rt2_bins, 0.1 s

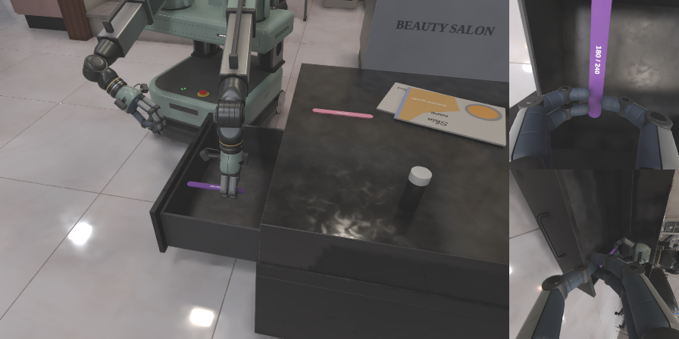R 601 156 365, -3 81 -59, -2 59 81, 0, tips 0 -4 144, 12 4 146, -12 4 146. L 665 443 273, 0 0 -100, -97 -26 0, 13, tips 0 17 129, 12 -13 130, -12 -13 130. Camera 1281 804 944, -69 -33 -64, -44 90 1

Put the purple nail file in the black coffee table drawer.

0 128 128 119 128 128 128 255 128 128 128 128 128 128 128 128 128 128 128 120 128 128 128 255 128 128 128 128 128 128 128 128 128
